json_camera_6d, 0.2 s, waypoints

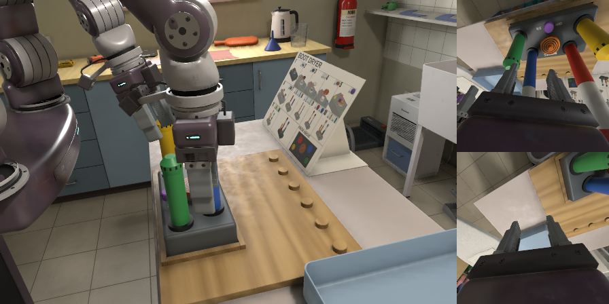R -32 56 495, 6 89 46, 4 -46 89, 54. L -135 -50 688, 38 84 38, 18 -47 87, 60. Base. Camera 538, -7 -89 -46
{"right": {"position": [-0.032, 0.056, 0.495], "rotation": [-0.997, 0.040, 0.064, 0.039, -0.462, 0.886], "gripper": 0.054}, "left": {"position": [-0.135, -0.050, 0.688], "rotation": [-0.908, 0.263, 0.326, 0.175, -0.468, 0.866], "gripper": 0.060}, "base": [0.000, 0.000, 0.000]}

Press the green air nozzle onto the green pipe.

{"right": {"position": [-0.032, 0.056, 0.496], "rotation": [-0.997, 0.040, 0.064, 0.039, -0.461, 0.886], "gripper": 0.054}, "left": {"position": [-0.151, -0.072, 0.734], "rotation": [-0.936, 0.241, 0.257, 0.113, -0.487, 0.866], "gripper": 0.060}, "base": [0.000, 0.000, 0.000]}
